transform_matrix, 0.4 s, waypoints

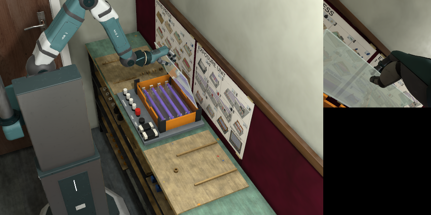R 68 -585 1141, -1 -63 -78, -1 -78 63, 1, tips 15 32 124, 23 48 125, 5 48 125. Base. Camera -1259 77 2225, 66 -31 -68, -42 -91 0
matrix: 1.000 -0.013 -0.007 0.068 -0.014 -0.777 -0.629 -0.585 0.003 0.629 -0.777 1.141; gripper: 0.001; thumb: 0.015 0.032 0.124; index: 0.023 0.048 0.125; middle: 0.005 0.048 0.125
base: 0.000 0.000 0.000

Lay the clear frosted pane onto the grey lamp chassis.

matrix: 1.000 -0.013 -0.006 0.068 -0.014 -0.775 -0.632 -0.584 0.004 0.632 -0.775 1.143; gripper: 0.000; thumb: 0.016 0.046 0.120; index: 0.021 0.039 0.121; middle: 0.005 0.040 0.120
base: 0.022 0.000 0.001
